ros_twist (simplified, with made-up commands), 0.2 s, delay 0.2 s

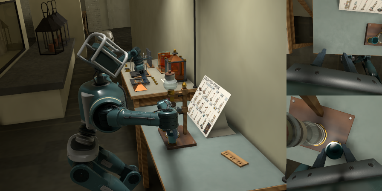R 400 -79 74, 22 12 -97, 51 -86 1, 50. L 332 403 269, 25 -3 -97, -16 -99 -1, 52. Base. Camera 49 -1575 897, 12 93 -35, 99 -16 -7

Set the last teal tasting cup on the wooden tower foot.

right_twist: {linear: {x: 0.000, y: 0.000, z: -0.017}, angular: {x: 0.00, y: 0.00, z: 0.00}}
right_gripper: {position: 0.040}
left_twist: {linear: {x: 0.000, y: 0.000, z: 0.000}, angular: {x: 0.00, y: 0.00, z: 0.00}}
left_gripper: {position: 0.052}
cmd_vel: {linear: {x: 0.000, y: 0.000}, angular: {z: 0.00}}
